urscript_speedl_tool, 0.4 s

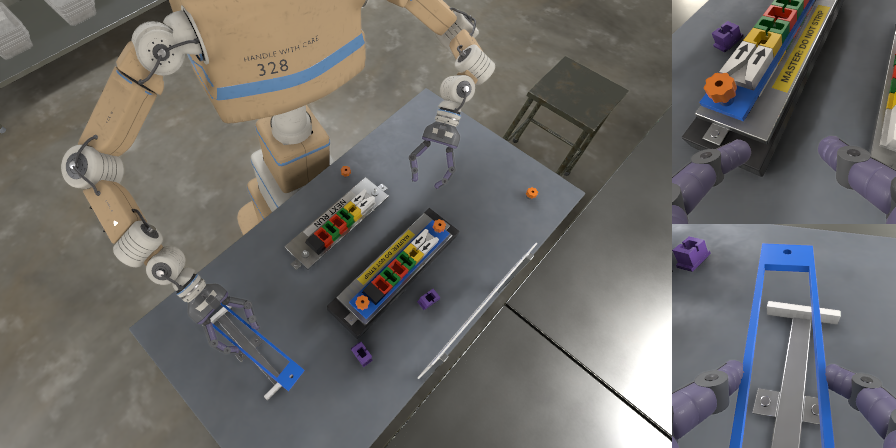R -207 986 248, 64 59 -49, -61 0 -79, 48, tips 0 -32 146, 0 32 146. L 240 937 644, -27 64 -72, -94 0 35, 44, tips 0 31 146, 0 -30 147. Base. Camera 1062, 0 88 48, 100 0 0

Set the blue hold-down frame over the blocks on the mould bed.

speedl(in_tool([0.053, -0.171, -0.046, 0.54, 0.01, -0.39]), a=5) # right
rq_move(188) # right
set_thumb([0.000, 0.000, 0.000]) # right
set_index([0.000, 0.000, 0.000]) # right
speedl(in_tool([0.000, 0.000, 0.000, 0.00, 0.00, 0.00]), a=5) # left
rq_move(165) # left
set_thumb([0.000, 0.000, 0.000]) # left
set_index([0.000, 0.000, 0.000]) # left
set_base([0.000, 0.000, 0.000])
